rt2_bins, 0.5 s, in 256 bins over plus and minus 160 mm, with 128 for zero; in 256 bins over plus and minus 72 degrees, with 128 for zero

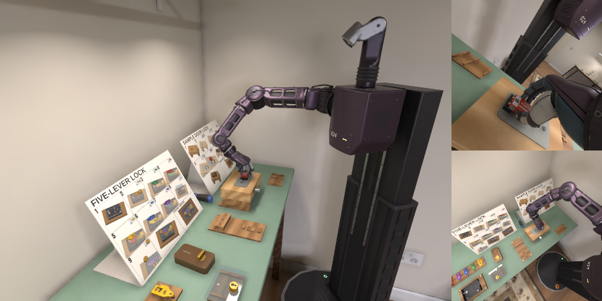R 393 -259 121, -16 -2 -99, -81 57 12, 21, tips 14 22 104, 20 56 105, 5 56 105, -9 36 47, -18 35 43. Base. Camera 728 751 652, -22 -90 -37, -97 24 -2

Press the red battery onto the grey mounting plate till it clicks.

0 128 128 128 128 128 128 154 129 112 131 129 138 129 129 138 130 128 128 128 128 128 128 128 128 128
